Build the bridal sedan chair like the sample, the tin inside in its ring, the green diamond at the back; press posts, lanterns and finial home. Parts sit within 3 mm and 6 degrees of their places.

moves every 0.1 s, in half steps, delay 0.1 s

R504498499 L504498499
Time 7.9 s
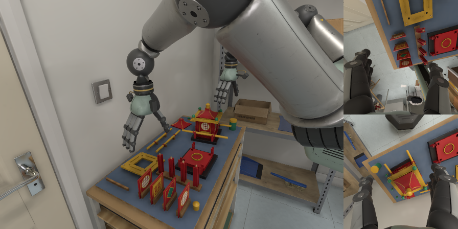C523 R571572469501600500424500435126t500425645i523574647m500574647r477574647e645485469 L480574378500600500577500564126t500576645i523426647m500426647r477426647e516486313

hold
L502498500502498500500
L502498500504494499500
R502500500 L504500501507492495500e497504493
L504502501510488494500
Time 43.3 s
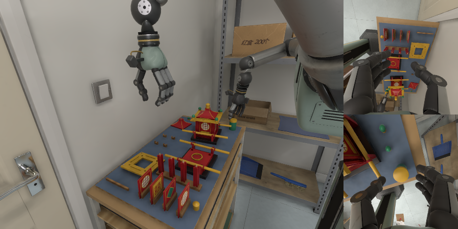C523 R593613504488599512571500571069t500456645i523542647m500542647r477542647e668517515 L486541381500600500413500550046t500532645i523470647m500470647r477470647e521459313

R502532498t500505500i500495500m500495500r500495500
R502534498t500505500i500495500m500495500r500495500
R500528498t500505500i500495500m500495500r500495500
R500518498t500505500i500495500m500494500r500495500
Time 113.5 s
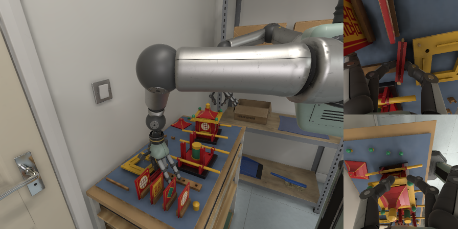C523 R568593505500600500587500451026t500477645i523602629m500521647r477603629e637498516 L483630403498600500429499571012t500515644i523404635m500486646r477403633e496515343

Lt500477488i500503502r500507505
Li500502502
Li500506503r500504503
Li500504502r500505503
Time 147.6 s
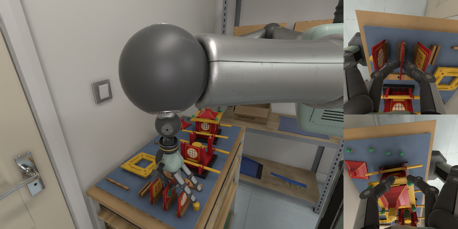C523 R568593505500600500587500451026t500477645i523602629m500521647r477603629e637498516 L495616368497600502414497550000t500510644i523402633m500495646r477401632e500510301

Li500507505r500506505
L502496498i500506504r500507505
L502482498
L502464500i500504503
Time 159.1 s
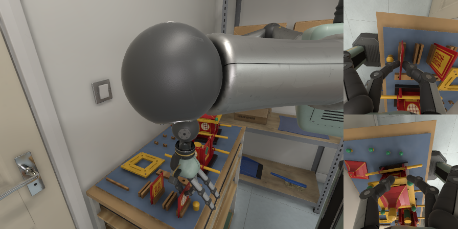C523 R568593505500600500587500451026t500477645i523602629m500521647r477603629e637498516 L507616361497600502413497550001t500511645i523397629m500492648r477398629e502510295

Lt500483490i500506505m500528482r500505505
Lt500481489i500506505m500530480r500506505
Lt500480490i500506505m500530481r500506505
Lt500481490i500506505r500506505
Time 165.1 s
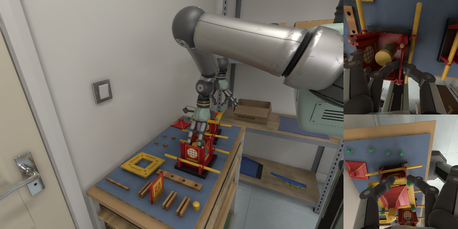C523 R569593505500600500587500451026t500477645i523602629m500521647r477603629e637498516 L532607433495600493551509586000t500509644i523415642m500494646r477422645e514494379

hold
L499490494
L499472494
L501454496
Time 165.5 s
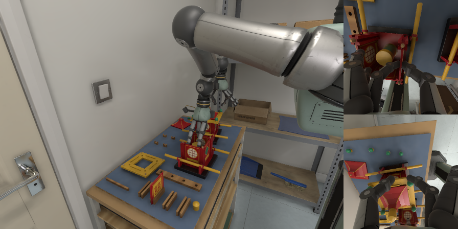C523 R568593505500600500587500451026t500477645i523602629m500521647r477603629e637498516 L532606433495600493551509586000t500509644i523418643m500494646r477422645e515494379

L503444497
L503442497
L502442498
L500442498
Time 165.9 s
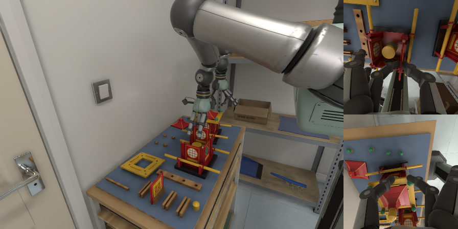C523 R569593505500600500587500451026t500477645i523602629m500521647r477603629e637498516 L532595432496600494551507586000t500509644i523418644m500494646r477422645e514488374

L500446498
L501452496
L503460497
L501476496
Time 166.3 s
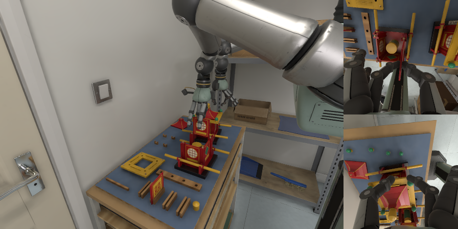C523 R568593505500600500587500451026t500477645i523602629m500521647r477603629e637498516 L532585433496600494551507586000t500509644i523418644m500494646r477422645e516481371

hold
hold
hold
hold
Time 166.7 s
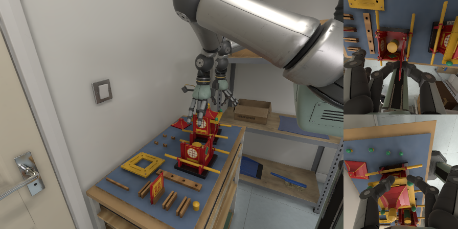C523 R568593505500600500587500451026t500477645i523602629m500521647r477603629e637498516 L532582433496600494551507586000t500509644i523418644m500494646r477422645e516479370

L502506498498502502500
L502512498495502503500
L502512498
L500512498
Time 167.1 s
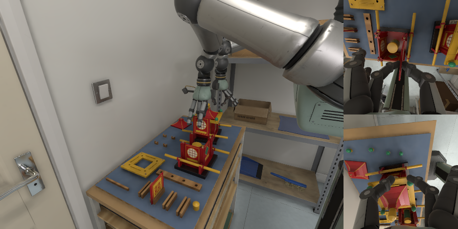C523 R569593505500600500587500451026t500477645i523602629m500521647r477603629e637498516 L532584433495600492551510585000t500509644i523418644m500494646r477422645e517480373

L499512496
L499510496
L501506496
hold
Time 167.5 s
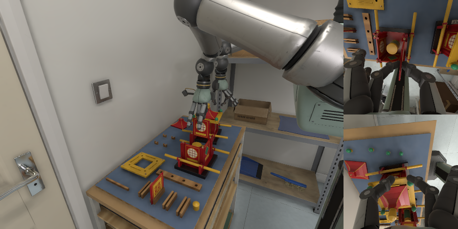C523 R568593505500600500587500451026t500477645i523602629m500521647r477603629e637498516 L532587433495600492551510585000t500509644i523418644m500494646r477422645e517482373

hold
hold
L501512496
L501530496
L500546498
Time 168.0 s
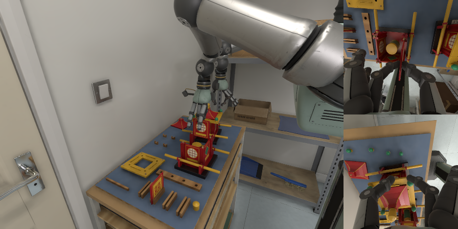C523 R569593505500600500587500451026t500477645i523602629m500521647r477603629e637498516 L532588433495600492551510585000t500509644i523418644m500494646r477422645e516482374

L500554498
L501560496
L501558496
L500544498
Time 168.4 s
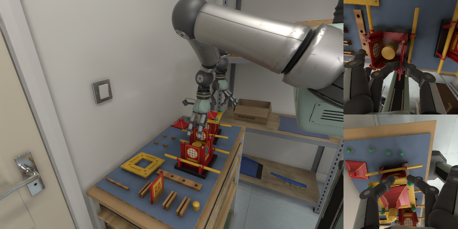C523 R568593505500600500587500451026t500477645i523602629m500521647r477603629e637498516 L532600433495600492551510585000t500509644i523418644m500494646r477422645e515490377

L500530498
L501520496
L501514496e506508512
L501508496
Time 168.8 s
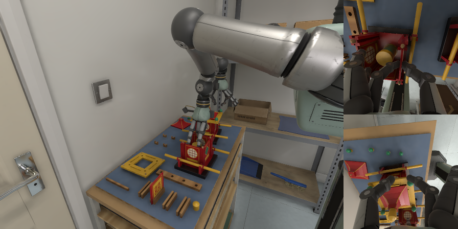C523 R568593505500600500587500451026t500477645i523602629m500521647r477603629e637498516 L532607433495600492551510585000t500509644i523418644m500494646r477422645e514495379

hold
hold
hold
L501500496t500491496m500516492
L503496497t500501500m500501500
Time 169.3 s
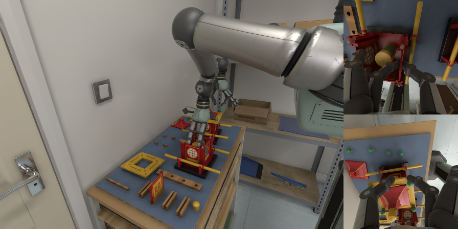C523 R568593505500600500587500451026t500477645i523602629m500521647r477603629e637498516 L532608433495600492551509585000t500509644i523419644m500494646r477422645e515495379

Lm500499500
hold
Lt500500499m500500499
Lt500501499m500500499
Lt500505500m500497500
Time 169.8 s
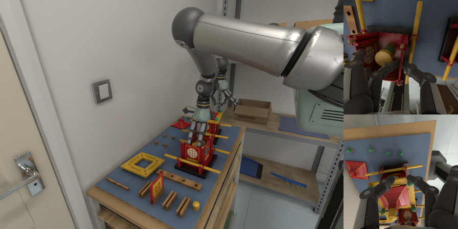C523 R568593505500600500587500451026t500477645i523602629m500521647r477603629e637498516 L532608433495600492551509585002t500511644i523419644m500492647r477422645e515495379

Lm500496500
Li500497499r500497499
L500496498t500501501i500488493m500497500r500487493
L500484498t500504501m500495500r500485491
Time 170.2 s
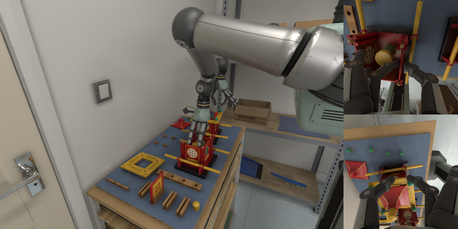C523 R568593505500600500587500451026t500477645i523602629m500521647r477603629e637498516 L532608433495600492551509585009t500515644i523418644m500488647r477422645e515495379

L499466494500498502500t500508501i500487491m500492500r500486492
L491442484500494502500t500510500i500485488m500490500r500486490
L483426476502490500500t500507500i500490492r500489492
L465428455504472501500i500491493
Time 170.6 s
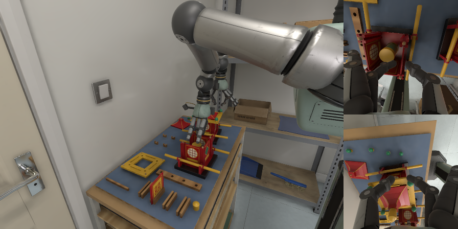C523 R568593505500600500587500451026t500477645i523602629m500521647r477603629e637498516 L531601432495599492550510586023t500521645i523406637m500481647r477405635e515490377

L451444437506452501500i500493494
L443464427506442501500i500497497
L441482425505438503500i500498498r500499499
L440494423505434503500e471504413
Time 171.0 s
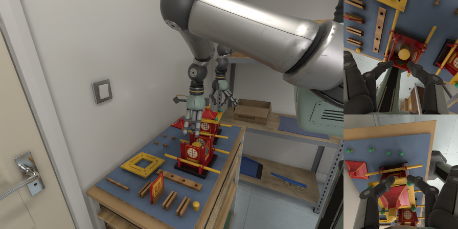C523 R568593505500600500587500451026t500477645i523602629m500521647r477603629e637498516 L521589420496600494521507598031t500525645i523398630m500477647r477398630e508484359

L440502423508434502500
L441508425508434502500
L441514425506434501500
L441520425504436501500
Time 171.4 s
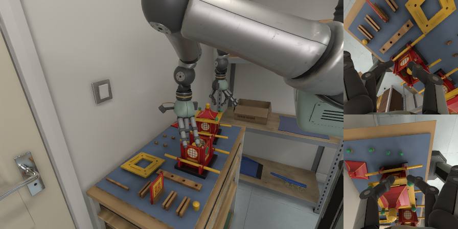C523 R569593505500600500587500450026t500477645i523602629m500521647r477603629e637498516 L508589404496600498470501596031t500525645i523397629m500477647r477398629e502487338

L442524423506436499500
L441528425506436499500e495528423
L443534427504440499500
L446540432504454501500
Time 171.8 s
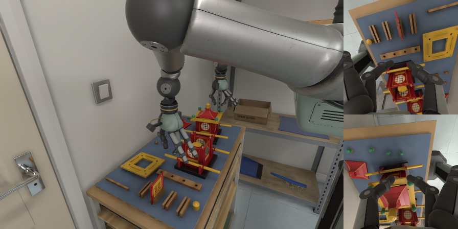C523 R568593505500600500587500451026t500477645i523602629m500521647r477603629e637498516 L495594388498600500428498570031t500525645i523397629m500477647r477398629e499493320

L452546440502470500500
L467542457502486500500
L483532478
L496518491500500502500
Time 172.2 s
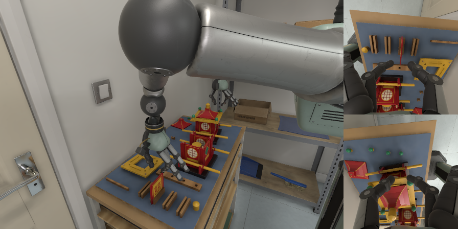C523 R568593505500600500587500451026t500477645i523602629m500521647r477603629e637498516 L484604376498600502413497550031t500525645i523397629m500477647r477398629e499500309

hold
hold
hold
hold
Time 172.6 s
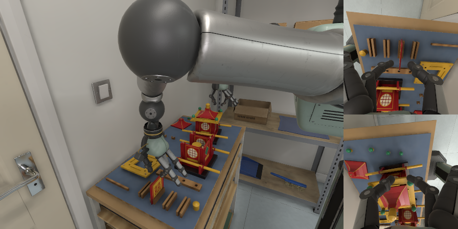C523 R568593505500600500587500451026t500477645i523602629m500521647r477603629e637498516 L484606375497600502413497550031t500525645i523397629m500477647r477398629e499502308

hold
hold
hold
L502498500
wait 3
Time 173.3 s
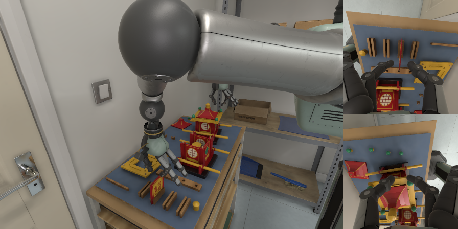C523 R568593505500600500587500451026t500477645i523602629m500521647r477603629e637498516 L484606375497600502413497550031t500525645i523397629m500477647r477398629e499501309

L500510498t500497500m500503500
L500522498t500495500m500505500
L502530498t500495500m500505500
L502534498t500495500m500505500
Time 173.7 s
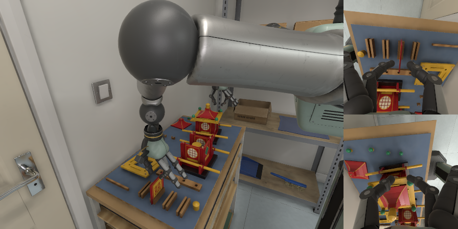C523 R568593505500600500587500451026t500477645i523602629m500521647r477603629e637498516 L483609375497600502413497550025t500522645i523397629m500480647r477398629e499503309

L502532498t500495500m500505500e495512513
L502524498t500495500m500505500
L500512498t500495500m500505500
Lt500495500m500505500
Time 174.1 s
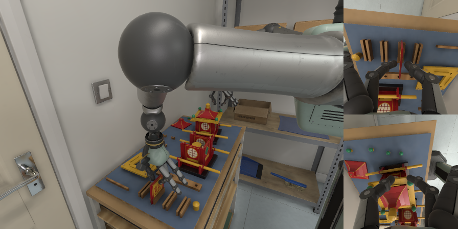C523 R568593505500600500587500451026t500477645i523602629m500521647r477603629e637498516 L484616375497600502413497550014t500517645i523397629m500485647r477398629e498506311

Lt500495500m500505500
Lt500495500m500505500
Lt500495500m500505500
L502498498t500495500m500506500
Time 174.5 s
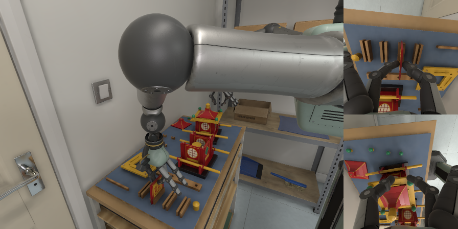C523 R568593505500600500587500451026t500477645i523602629m500521647r477603629e637498516 L483616375497600502413497550003t500512645i523397629m500491647r477398629e498506311

Lt500499500m500502499
Lt500492496i500503502m500513493r500503502
Lt500485492i500506505m500524486r500506505
Lt500480489i500506505m500530481r500506505
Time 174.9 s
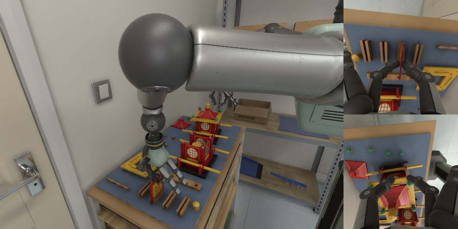C523 R568593505500600500587500451026t500477645i523602629m500521647r477603629e637498516 L484616375497600502413497550000t500510645i523399631m500493646r477399631e498506311

Li500506505r500506505
Li500506505r500506505
L502496498i500507505r500507505
L502482498i500507504r500507504
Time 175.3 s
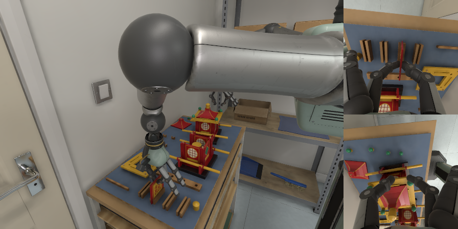C523 R568593505500600500587500451026t500477645i523602629m500521647r477603629e637498516 L484616375497600502413497550000t500509644i523406636m500493646r477406636e498506311

L502464500i500507504r500506504
L503440505i500507504r500507504
L510422510i500507504r500507504
L522414530498500498500i500507504r500505503
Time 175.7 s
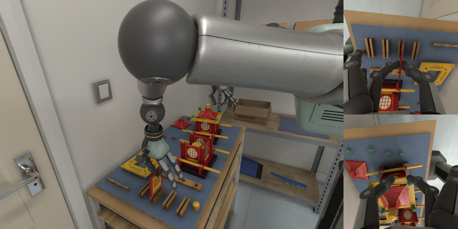C523 R568593505500600500587500451026t500477645i523602629m500521647r477603629e637498516 L484606376497600502413496550000t500509644i523415641m500493646r477415642e499503310

L532418550i500505503r500504502e503454542
L540428567497502495500e502454562
L546438576497502495500e502460572
L548448579497500495500
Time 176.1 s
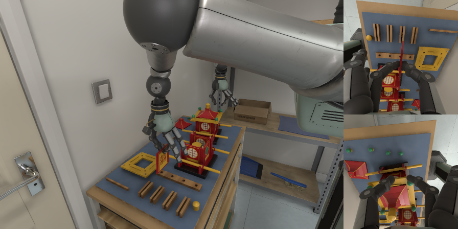C523 R568593505500600500587500451026t500477645i523602629m500521647r477603629e637498516 L491590388499600500414499550000t500509644i523420645m500493646r477420644e500493316

L549456581497500495500r500501500e509464584
L553462584497500495500e516460590
L553468584499500496500i500500499r500502500e518470590
L554474586499500496500e518484590
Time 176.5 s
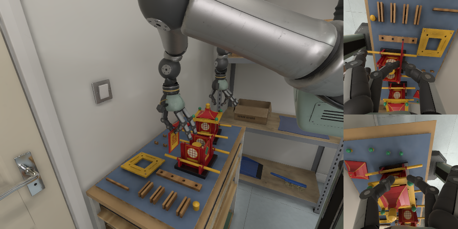C523 R568593505500600500587500451026t500477645i523602629m500521647r477603629e637498516 L502581406503600498414503550000t500509644i523421645m500493646r477421645e502485334

L552482586499500496500e520496591
L550494579499500496500i500501500e521504585
L544506568
L529516542
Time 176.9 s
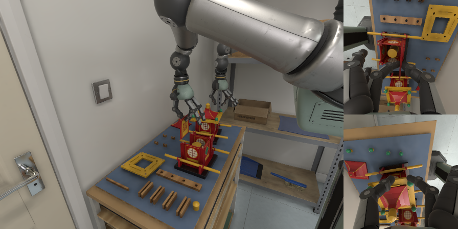C523 R569593505500600500587500451026t500477645i523602629m500521647r477603629e637498516 L513578425506600496414507550000t500509644i523422644m500493646r477422645e507482354

L514522518
L503514503
hold
hold
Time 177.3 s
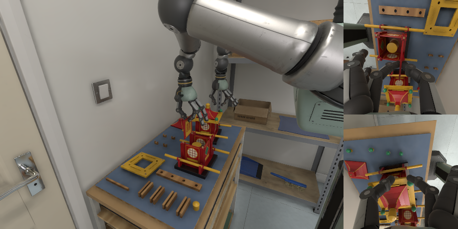C523 R568593505500600500587500451026t500477645i523602629m500521647r477603629e637498516 L516582429506600496414507550000t500509644i523422645m500493646r477422645e508485361

hold
L502506498
L502512498502502502500
L501512496
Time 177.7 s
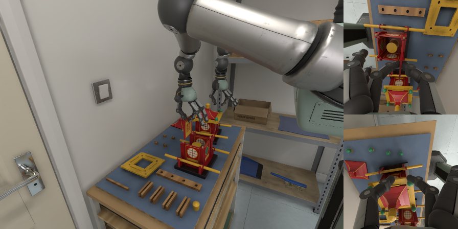C523 R569593505500600500587500451026t500477645i523602629m500521647r477603629e637498516 L516583429506600497414507550000t500509644i523422645m500493646r477422645e508486361

L501510496
L499512496
L501512496
hold
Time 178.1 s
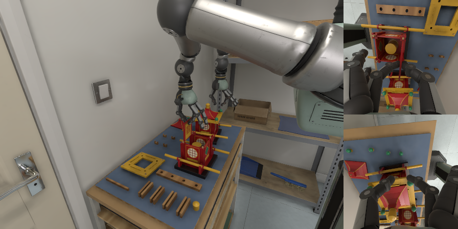C523 R568593505500600500587500451026t500477645i523602629m500521647r477603629e637498516 L516585429505600497414506551000t500508644i523422645m500493646r477422645e507487361

hold
hold
L502496498
L502488498
L502482498
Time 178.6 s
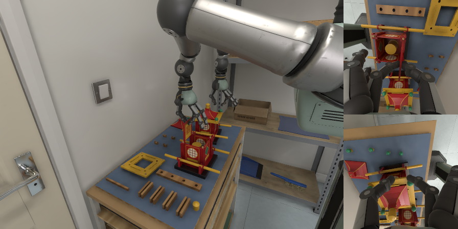C523 R568593505500600500587500451026t500477645i523602629m500521647r477603629e637498516 L516585429505600497414506551000t500508644i523422645m500493646r477422645e507487361

L501480496
L501486496
hold
hold
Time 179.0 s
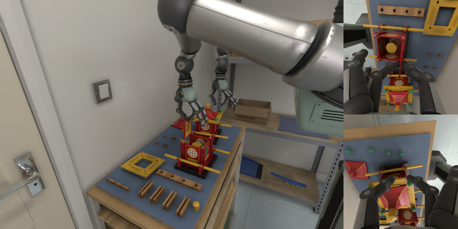C523 R569593505500600500587500451026t500477645i523602629m500521647r477603629e637498516 L516582429505600497414506551000t500508644i523422645m500493646r477422645e508486360

hold
L501504496
L501510496498500498500
L501512496
L501510496
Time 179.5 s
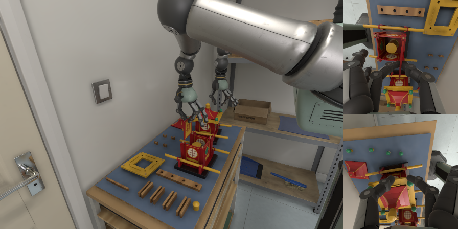C523 R569593505500600500587500451026t500477645i523602629m500521647r477603629e637498516 L516583429506600496414507551000t500508644i523422645m500493646r477422645e508486361

L501512496
L501512496
hold
hold
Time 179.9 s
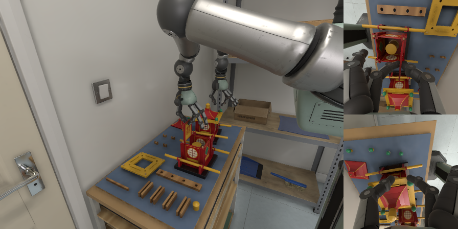C523 R568593505500600500587500451026t500477645i523602629m500521647r477603629e637498516 L516586429506600496414507551000t500508644i523422645m500493646r477422645e507488361

hold
hold
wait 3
L501514496
L501530496
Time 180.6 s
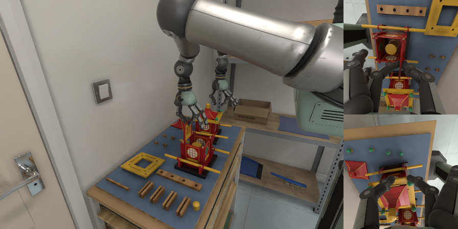C523 R568593505500600500587500451026t500477645i523602629m500521647r477603629e637498516 L516587429506600496414507551000t500508644i523422645m500493646r477422645e507488361

L501546496
L501556496
L501560496e496532516
L501558496
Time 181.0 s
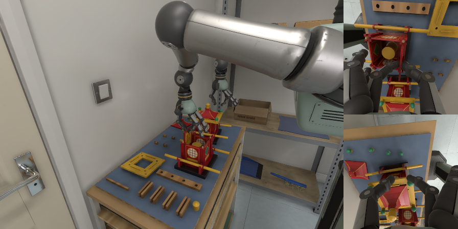C523 R568593505500600500587500451026t500477645i523602629m500521647r477603629e637498516 L516598429506600496414507551000t500508644i523422645m500493646r477422645e506494363

L501544496
L501530496
L501520496
L500514498
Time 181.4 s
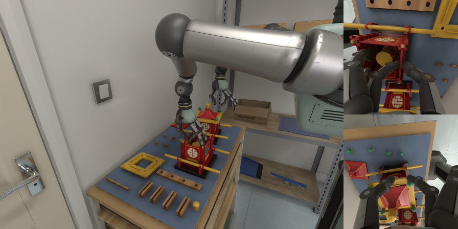C523 R568593505500600500587500451026t500477645i523602629m500521647r477603629e637498516 L516606429506600496414507551000t500508644i523422645m500493646r477422645e505499365

L500508498
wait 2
L501500496t500490496m500516493
L501498496t500501500m500501500
Lm500499500
hold
